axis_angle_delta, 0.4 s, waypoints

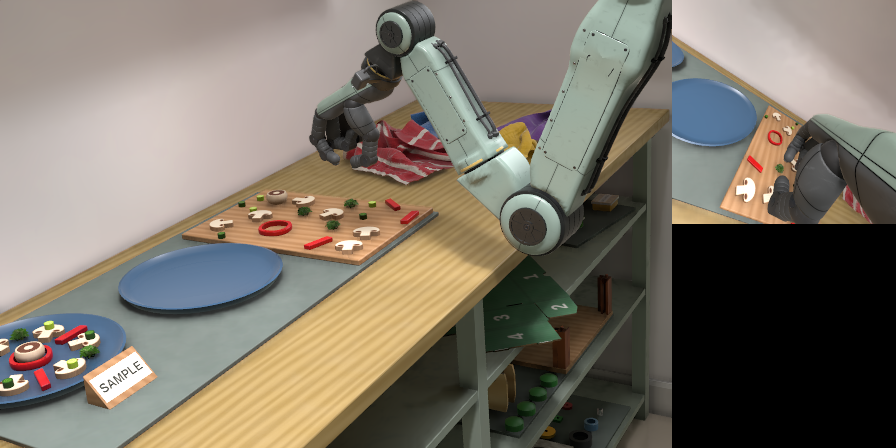R 569 -19 161, 2 0 -100, 98 -18 3, 13, tips 22 33 128, 24 79 131, 8 52 90, -13 48 80. Base. Camera -275 1278 627, 53 -78 -34, -84 -53 -10

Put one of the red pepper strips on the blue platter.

position: 6.6 2.0 -12.4; rotation: 0.00 0.00 -1.00 9.2; gripper: 1.4; thumb: 0.0 0.0 0.1; index: 0.0 0.0 -0.1; middle: 0.0 0.0 0.0; ring: 0.0 0.0 0.0
base: 0.0 0.0 0.0
